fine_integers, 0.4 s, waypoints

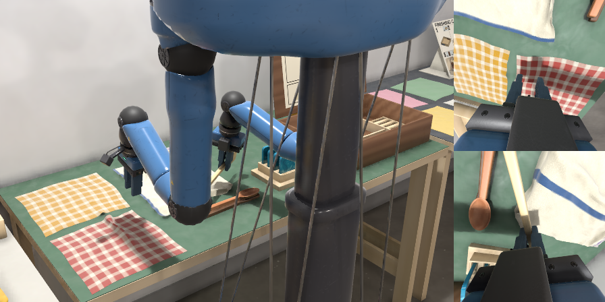R 447 -132 885, 17 4 -98, 82 55 16, 12. L 436 198 917, 17 0 -98, -98 1 -17, 30. Base. Camera -855 792 1678, 74 -53 -42, -59 -81 -1
44706,-13151,88546,14231,26430,1706,1198,43583,19793,91716,-21233,21359,-1853,2951,0,0,0

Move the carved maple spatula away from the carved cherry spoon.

50424,-9393,88821,16666,22496,3542,873,43583,19797,91711,-21234,21360,-1855,2951,-9,-16,-4
